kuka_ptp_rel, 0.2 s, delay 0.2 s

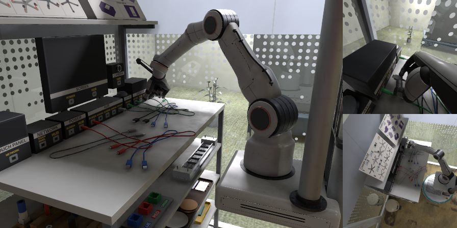R joints 30 35 85 -54 29 99, 740 -429 29, 49 2 -87, 3 -100 -1, 3, tips 25 49 154, 25 83 156, 9 64 89, -14 61 79, -31 59 72. Torso joints 442. Base. Camera 2 884 415, 39 -87 -30, -91 -41 -1

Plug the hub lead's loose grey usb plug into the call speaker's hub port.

PTP_REL {A1 -0.05, A2 0.05, A3 -0.01, A4 -0.12, A5 0.01, A6 0.16}
GRIP(0.0)
SET_thumb({thumb_x -0.4, thumb_y -3.9, thumb_z 2.3})
SET_index({index_x -0.1, index_y 3.4, index_z 1.9})
